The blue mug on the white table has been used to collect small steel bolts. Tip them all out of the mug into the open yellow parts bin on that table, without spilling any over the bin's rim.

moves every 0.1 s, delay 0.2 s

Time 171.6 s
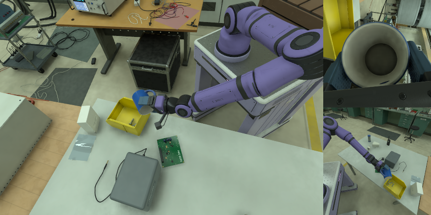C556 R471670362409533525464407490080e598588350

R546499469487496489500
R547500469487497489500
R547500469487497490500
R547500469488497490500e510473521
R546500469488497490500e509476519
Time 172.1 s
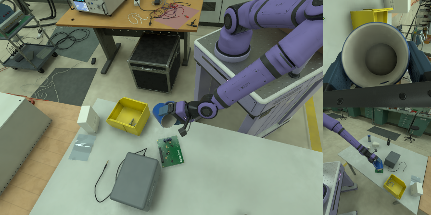C556 R496670345417555508446417510080e606567362

R546500469487496489500
R547500468487496489500
R548501468487497489500
R547501469487497490500
R548501468486496490500
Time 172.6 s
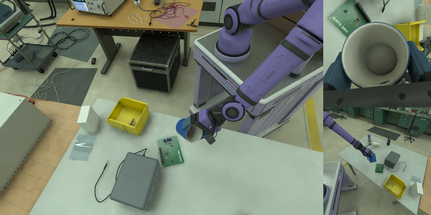C556 R519671329428569490431431523080e609557370

R549502468486496489500
R547503469486496489500
R546504469486496489500
R545506470486496488500
R542507472486496489500e541527500
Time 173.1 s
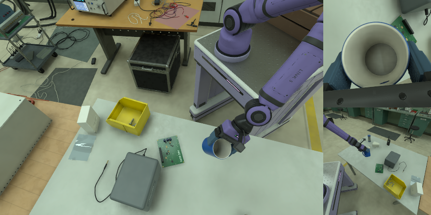C556 R546674309447577464416457533080e624558375

R540508474486496489500
R538510475486496489500
R535514477485497489500
R532517479485497489500
R529525481488497491500
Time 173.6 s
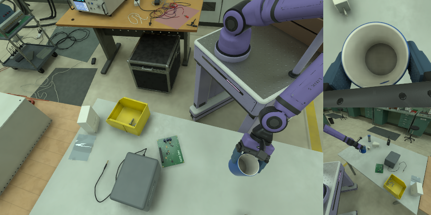C556 R567680295467574442407486535080e644574375

R525534484492498494500
R519540489496498497500e514543490
R511538494e509539490
R504530498e506531493
R502523500e504524495
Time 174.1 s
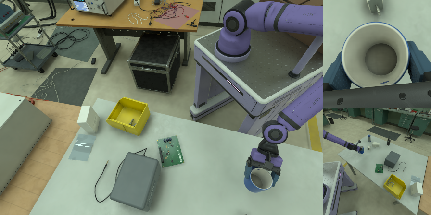C556 R579698286476569431405500533080e653597370

R501514500e502516497
R500510501e502512498
R500506502e501508499
R500503502e501505499
Re500502500
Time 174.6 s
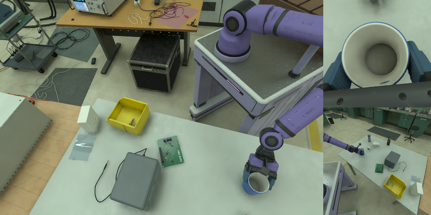C556 R579707286476569431405500533080e655605368

hold
R500498501499500500500
hold
hold
R500499501500500500515
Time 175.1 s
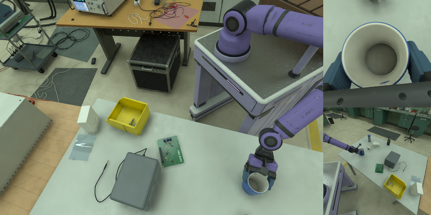C556 R579708286476568431405500533080e655606368

hold
hold
hold
R501498501
R501496503e498494500
R502494505e497488501
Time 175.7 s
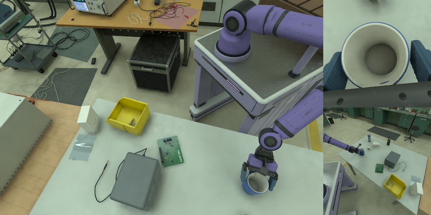C556 R579708286476568431405500533094e655606368

R502487509e496479503
R504479512e494469506
R504471514e491459509
R504465514e489453512
R503461512e489453515
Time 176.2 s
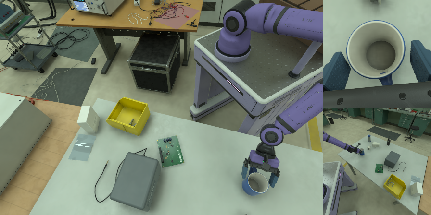C556 R581701290476568431405500532094e653593371

R503461508e490458516
R502467505e492467514
R501477503500501500500e494479510
R500488501e497489505
R500495501
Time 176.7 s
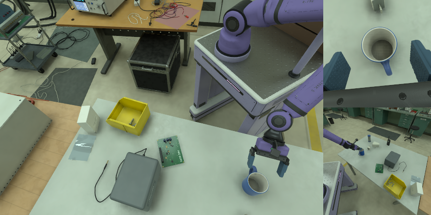C556 R582683294476568431405500533094e648573378

hold
hold
hold
hold
hold
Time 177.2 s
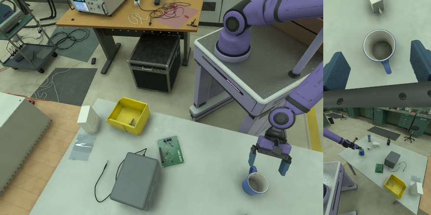C556 R582681294476568431406500533094e648572379

hold
hold
hold
hold
hold
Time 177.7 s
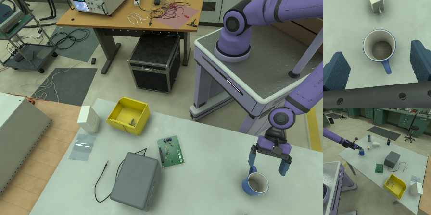C556 R582681294476568431406500533094e648572379

done
